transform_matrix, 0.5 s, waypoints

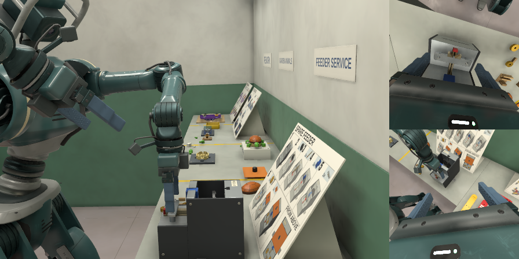R 343 -336 1161, 51 54 -67, 78 -63 8, 110. L 412 -84 927, 1 0 -100, -10 100 0, 108. Base. Camera 606 -964 1263, -15 97 -18, 99 14 -4
right matrix: 0.377 0.776 0.506 0.343 0.564 -0.626 0.539 -0.336 0.735 0.082 -0.673 1.161; gripper: 0.110
left matrix: -0.995 -0.099 0.006 0.412 -0.099 0.995 -0.004 -0.084 -0.005 -0.005 -1.000 0.927; gripper: 0.108
base: 0.000 0.000 0.000

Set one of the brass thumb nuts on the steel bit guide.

right matrix: 0.377 0.776 0.506 0.342 0.564 -0.626 0.539 -0.336 0.735 0.083 -0.673 1.161
left matrix: -0.723 -0.691 0.005 0.349 -0.691 0.723 -0.002 -0.008 -0.002 -0.005 -1.000 0.952; gripper: 0.068
